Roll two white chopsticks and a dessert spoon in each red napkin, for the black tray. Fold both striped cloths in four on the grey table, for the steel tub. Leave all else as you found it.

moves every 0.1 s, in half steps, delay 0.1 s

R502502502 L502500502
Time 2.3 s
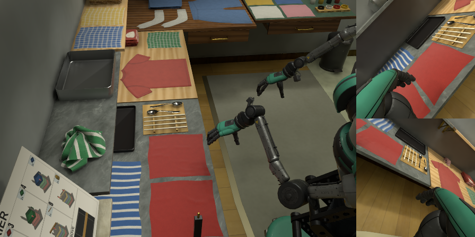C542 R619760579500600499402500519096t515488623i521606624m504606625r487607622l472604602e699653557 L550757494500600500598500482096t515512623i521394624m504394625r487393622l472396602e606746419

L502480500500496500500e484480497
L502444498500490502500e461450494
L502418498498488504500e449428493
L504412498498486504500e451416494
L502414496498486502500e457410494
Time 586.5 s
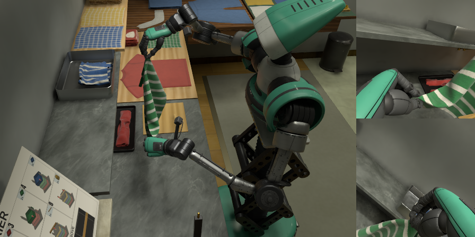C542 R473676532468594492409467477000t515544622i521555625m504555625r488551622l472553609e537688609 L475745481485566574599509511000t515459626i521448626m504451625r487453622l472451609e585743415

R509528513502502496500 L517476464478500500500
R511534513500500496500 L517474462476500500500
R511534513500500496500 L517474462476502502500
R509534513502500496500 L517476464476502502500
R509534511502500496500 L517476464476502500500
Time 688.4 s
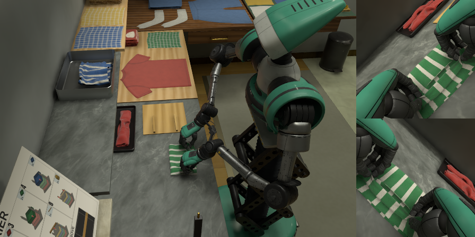C542 R516802528502600496403501475000t516542622i521556625m504557625r488552622l473554610e561724616 L515801493501600504598499481000t516457622i521442625m504444624r487447621l472445609e598749421

R506500501t499492502i500504500m500503501r500508500l500506500 L506500499t499510502i500497500m500496501r500493500l500494500
R506500501t499487502i500508501m500507501r500508500l500506500 Lt499514502i500493500m500493501r500492500l500493500
R506500501t499493501i500504500m500503500r500504500l500505500 L506500501t499506501i500497500m500498500r500497500l500496500
R508500501t500493500i500506500m500506500r500506500l500507500 L508500501t500507500i500495500m500495500r500494500l500493500
R510498499t500499500i500501500m500501500r500502500l500504500 L508498501t500502500i500498500m500498500r500498500l500497500
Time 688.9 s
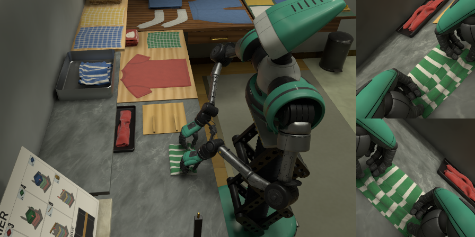C542 R517802529502600496403501475016t515531624i521562625m504562625r488562622l472562609e561724617 L516801493501600504598499481016t515469625i521438625m504438625r487438621l472437609e598749421

R510498499t500495500i500505500m500505500r500505500l500507500 L508498501t500505500i500494500m500494500r500494500l500494500
R508500501t500498500i500502500m500502500r500502500l500503500 L508498501t500502500i500498500m500498500r500498500l500498500
R508500501t500495500i500506500m500506500r500506500l500506500 L510500501t500505500i500495500m500495500r500494500l500494500
R510500501t500498500i500502500m500502500r500502500l500502500 L510500501t500502500i500498500m500498500r500498500l500498500
R510500501t500495500i500505500m500505500r500505500l500505500 L508498501t500505500i500495500m500495500r500495500l500495500
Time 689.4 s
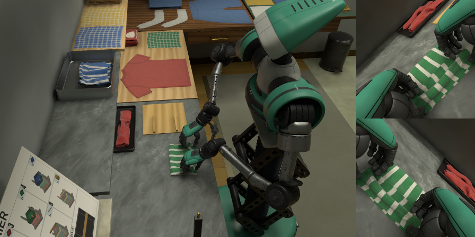C542 R518801529502600496403501475027t515526624i521568625m504568625r488569622l473571610e562724618 L518800493501600503598499481027t515474624i521432625m504432625r487431621l472429609e599749420

R508498499t500498500i500502500m500502500r500502500l500502500 L508498499t500502500i500498500m500498500r500498500l500498500
R508498499t500495500i500505500m500505500r500505500l500505500 L508498499t500506500i500495500m500495500r500495500l500495500
R508498501t500498500i500502500m500502500r500502500l500502500 L508498499t500503500i500498500m500498500r500498500l500498500
R508498501t500495500i500505500m500505500r500505500l500505500 L506498501t500505500i500495500m500495500r500495500l500495500
R506498501t500496500 L506498501r500497500
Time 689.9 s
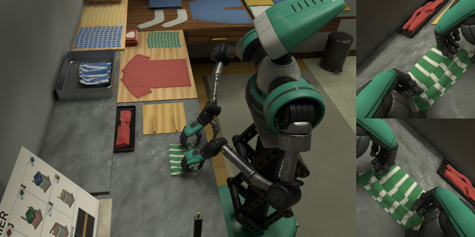C542 R520800529502600496403501475037t515521624i521573625m504573625r488574622l473576610e562724618 L519799493501600503598499481037t515479624i521427625m504427625r487426621l472424609e600749420

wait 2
L504502500
hold
L502502500
R500504500 L498504500
R494504501 L494504499
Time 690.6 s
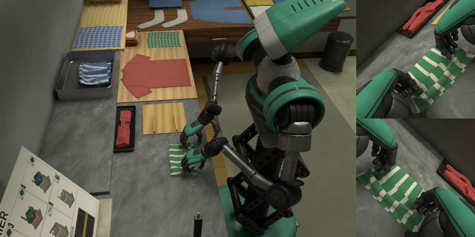C542 R520799529502600496403501475044t515518624i521576625m504576625r488577622l473579610e562724618 L519799493501600503598499481043t515482624i521424625m504424625r487423621l472421609e600749420

R492504499 L492504499
R492506499 L490506499
R494506499 L492506501
R498506500 L498504500
L502504500
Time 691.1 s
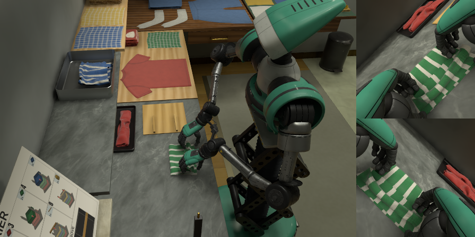C542 R518800529502600496403501475044t515518624i521576625m504576625r488577622l473579610e562724617 L517800493502600503598499481043t515482624i521424625m504424625r487423621l472421609e599749421

R504504500
R502504500 L504504500
R502506500 L502506500
L502506500
R504506502
